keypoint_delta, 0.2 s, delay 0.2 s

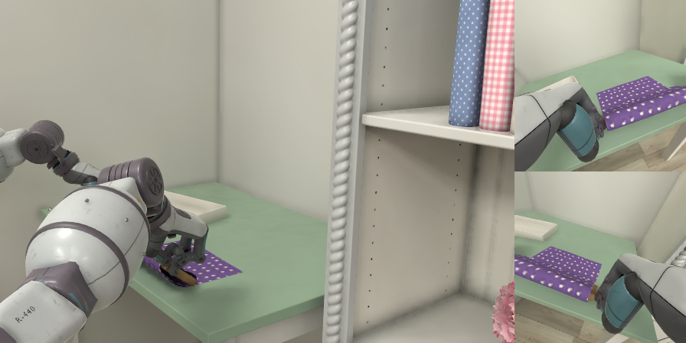R -152 438 1054, -16 95 26, 81 -3 58, 0, tips 29 54 100, 26 60 153, 9 54 93. L -329 437 1294, 21 95 -23, -80 2 -60, 0, tips 30 -55 100, 26 -60 154, 8 -54 93. Base. Camera 496, 0 22 97, 100 -2 0

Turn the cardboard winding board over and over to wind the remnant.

R529493524415467439412485437t500500500i500499500m500501501 L530493521419468438416486436t500500500i500502500m500500500 B500500500
